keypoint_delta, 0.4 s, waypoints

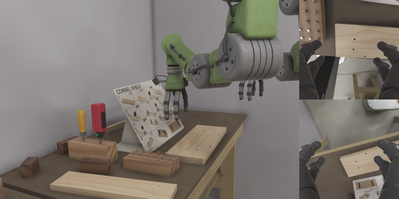R 440 212 1221, 0 100 0, -68 0 -74, 105, tips 18 -61 147, 18 60 147, -18 60 147, -18 -61 147. L 97 241 1058, 3 100 1, 39 -3 92, 105, tips 18 61 147, 18 -60 147, -18 -60 147, -18 60 147. Base. Camera 420, -1 17 98, 100 4 0

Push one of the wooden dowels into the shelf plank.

R500499498484499482518500518t500509500i500482500m500482500r500518500 L488552418451501487574498518t500489500i500518500m500518500r500482500 B500500500
